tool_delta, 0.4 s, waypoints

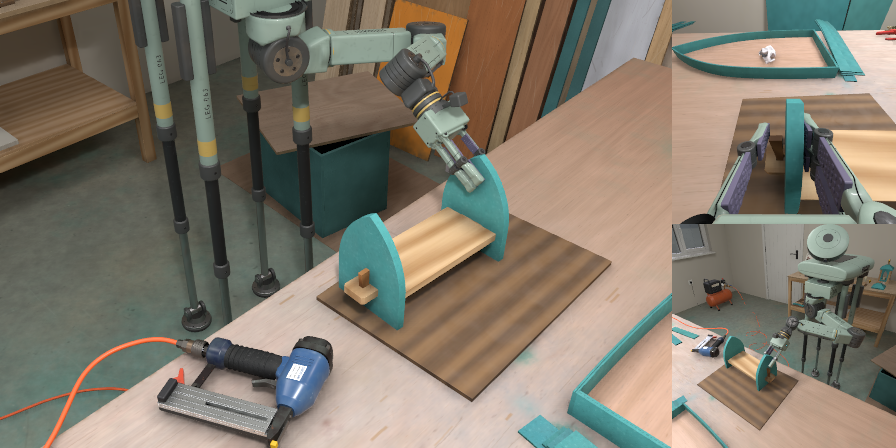R 266 722 1135, 56 54 -62, -74 0 -67, 36. Base. Camera 884, 0 59 80, 100 0 0

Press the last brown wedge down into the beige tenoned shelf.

R499506500500500500494 B500500500
